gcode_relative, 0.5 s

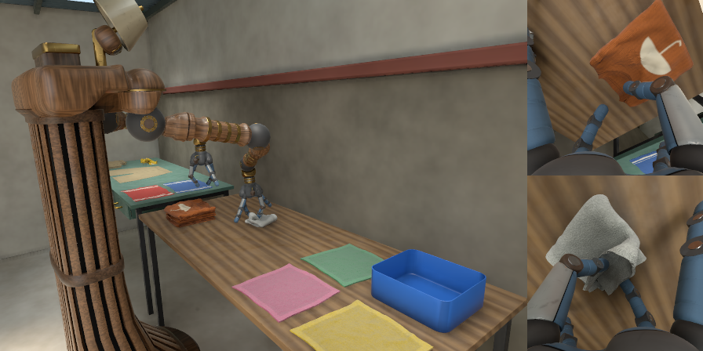R 713 0 33, 2 -10 -99, -22 97 -11, 33, tips 0 -28 179, 142 0 161, 0 24 179, -146 0 157. L 560 251 199, 0 0 -100, -100 0 0, 45, tips 0 32 179, 146 0 158, 0 -32 179, -146 0 157. Base. Camera -379 -1419 649, 62 75 -22, 77 -64 -4

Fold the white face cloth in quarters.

T1 G91 G1 X-7.2 Y30.4 Z0.0 A3.6 B0.9 C0.0 S47.1
T1 M100 (thumb) 0.0 -5.4 -1.1
T1 M100 (middle) 0.0 6.6 -0.8
T2 G91 G1 X0.0 Y0.0 Z0.0 A0.0 B0.0 C0.0 S44.6
